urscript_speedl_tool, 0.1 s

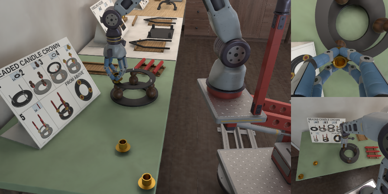R -128 519 1041, 1 100 -1, 93 -1 -38, 0, tips 19 -7 146, 18 6 147, -18 10 147, -18 -7 147. Base. Camera 644, 0 52 86, 100 0 0

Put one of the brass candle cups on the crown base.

speedl(in_tool([0.000, 0.000, 0.000, 0.03, -0.05, 2.07]), a=5)
rq_move(255)
set_thumb([0.000, 0.000, 0.000])
set_index([0.000, 0.000, 0.000])
set_middle([0.000, 0.000, 0.000])
set_ring([0.000, 0.000, 0.000])
set_base([0.000, 0.000, 0.00])
